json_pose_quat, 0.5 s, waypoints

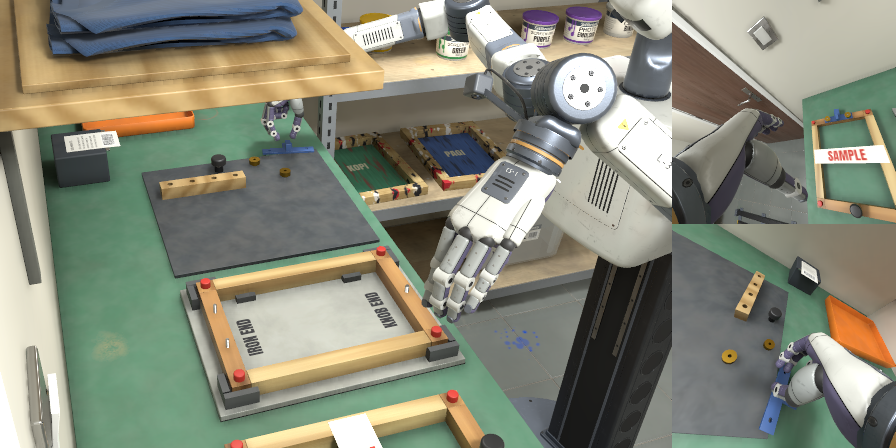R 331 -715 69, 2 12 -99, 92 -40 -3, 22, tips 15 28 125, 24 65 126, 6 65 125, -10 40 66, -21 39 60. L 611 255 412, 0 0 -100, -97 -24 0, 96, tips 15 12 123, 21 -106 124, 4 -106 125, -13 -107 122, -28 -104 102. Base. Camera 1096 750 924, -44 -70 -56, -86 50 5
{"right": {"position": [0.331, -0.715, 0.069], "rotation": [0.045, -0.835, -0.546, -0.042], "gripper": 0.022, "thumb": [0.015, 0.028, 0.125], "index": [0.024, 0.065, 0.126], "middle": [0.006, 0.065, 0.125], "ring": [-0.010, 0.040, 0.066], "little": [-0.021, 0.039, 0.060]}, "left": {"position": [0.611, 0.255, 0.412], "rotation": [0.001, 0.786, -0.618, 0.002], "gripper": 0.096, "thumb": [0.015, 0.012, 0.123], "index": [0.021, -0.106, 0.124], "middle": [0.004, -0.106, 0.125], "ring": [-0.013, -0.107, 0.122], "little": [-0.028, -0.104, 0.102]}, "base": [0.000, 0.000, 0.000]}

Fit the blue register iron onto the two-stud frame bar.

{"right": {"position": [0.308, -0.742, 0.057], "rotation": [0.048, -0.833, -0.550, -0.043], "ring": [-0.010, 0.040, 0.067], "little": [-0.021, 0.039, 0.059]}}
